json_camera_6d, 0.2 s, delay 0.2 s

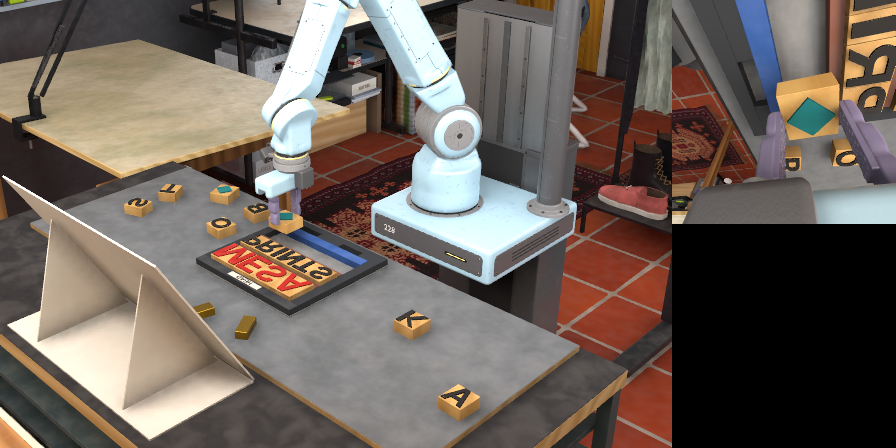R -81 -27 1767, 2 89 45, -69 33 -64, 43. Base. Camera 855, -1 -89 -45
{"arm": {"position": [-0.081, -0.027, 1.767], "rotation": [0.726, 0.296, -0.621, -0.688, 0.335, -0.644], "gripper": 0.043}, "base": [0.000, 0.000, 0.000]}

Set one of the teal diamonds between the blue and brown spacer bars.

{"arm": {"position": [-0.093, -0.025, 1.778], "rotation": [0.700, 0.315, -0.641, -0.714, 0.326, -0.620], "gripper": 0.033}, "base": [0.000, 0.000, 0.000]}
